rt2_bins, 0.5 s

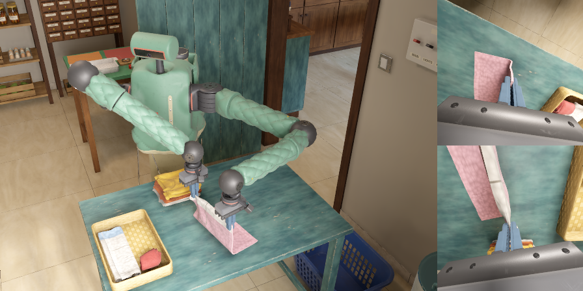R 640 195 147, 0 0 -100, 60 -80 0, 4. L 829 341 147, 0 0 -100, 60 -80 0, 3. Base. Camera 2047 321 1282, -84 -2 -54, -1 100 -1

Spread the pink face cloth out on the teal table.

0 146 104 102 128 128 128 255 146 104 103 128 128 128 255 128 128 128
